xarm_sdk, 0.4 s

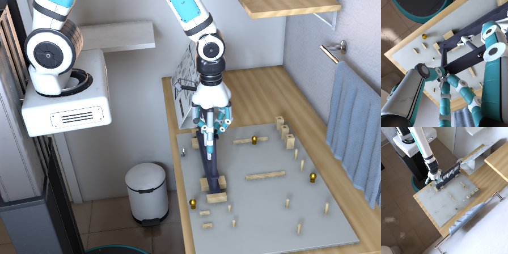R 432 -70 993, 0 0 -100, 100 -2 0, 10, tips 0 -13 146, 93 -30 144, 8 9 145, -7 13 145, -89 -29 145. Camera 198 -990 1635, 15 82 -55, 97 -22 -6
arm.set_servo_cartesian([432.0, -69.6, 992.9, 179.9, 0.1, 88.8])
arm.set_gripper_position(55)
arm.move_thumb(0.0, -12.5, 145.9)
arm.move_index(92.8, -29.9, 143.6)
arm.move_middle(8.2, 9.5, 145.3)
arm.move_ring(-6.9, 12.5, 145.3)
arm.move_little(-89.2, -29.3, 144.9)

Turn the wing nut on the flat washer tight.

arm.set_servo_cartesian([431.8, -70.5, 993.2, 179.9, -0.1, 40.8])
arm.set_gripper_position(0)
arm.move_thumb(1.0, 0.4, 138.5)
arm.move_index(89.9, -29.0, 144.6)
arm.move_middle(2.2, 0.2, 138.6)
arm.move_ring(-5.5, 4.5, 141.3)
arm.move_little(-89.6, -29.5, 144.9)
